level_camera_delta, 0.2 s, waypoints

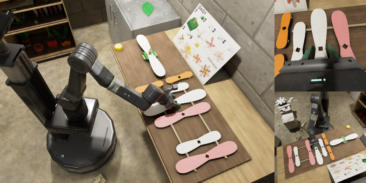R 221 1018 626, 64 73 25, 36 0 -93, 52. Base. Camera 1873, 0 83 56, 100 -1 0

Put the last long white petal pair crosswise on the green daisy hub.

R500500500500500500460 B500500500
